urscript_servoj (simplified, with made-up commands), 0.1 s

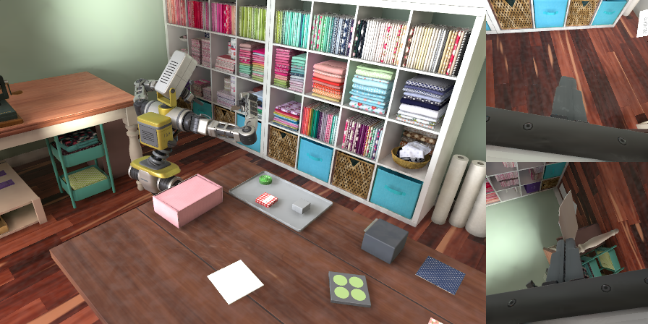R joints 70 88 -48 119 -54 51 -117, 423 -235 204, 51 73 -45, -26 -37 -89, 0. L joints 102 50 -82 137 -116 67 61, 413 60 151, 65 -45 -61, -56 -83 0, 0. Torso joints 272. Base. Camera -1317 -1381 962, 74 47 -49, 54 -84 2
right: servoj([1.2244, 1.5299, -0.8458, 2.0828, -0.9469, 0.8893, -2.0432])
right: rq_move(255)
left: servoj([1.7755, 0.8723, -1.4225, 2.3908, -2.0249, 1.1663, 1.0708])
left: rq_move(255)
set_torso([0.272])
set_base([0.000, 0.000, 0.0000])

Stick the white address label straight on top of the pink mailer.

right: rq_move(254)
left: rq_move(254)
set_base([-0.002, 0.000, -0.0319])
